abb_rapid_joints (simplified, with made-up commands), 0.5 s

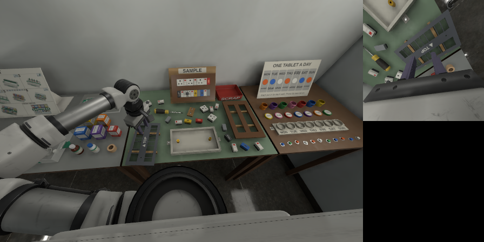R joints -88 103 90 127 79 82 79, 589 154 160, -1 0 -100, -89 46 1, 39. Torso joints 666. Base. Head -4 53. Camera 244 -6 650, 61 -5 -79, -8 -100 0
MoveAbsJ [-87.5,103.1,90.4,126.7,79.1,82.5,79.0], v10, fine, tool0;
g_MoveTo 39.0;
Set_torso [666.1];
Set_base [0.0,0.0,0.0];
Set_head [-4.4,52.5];

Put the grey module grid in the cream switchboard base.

MoveAbsJ [-88.3,97.8,102.1,119.6,88.9,76.2,65.9], v300, fine, tool0;
g_MoveTo 37.9;
Set_head [-4.5,52.5];
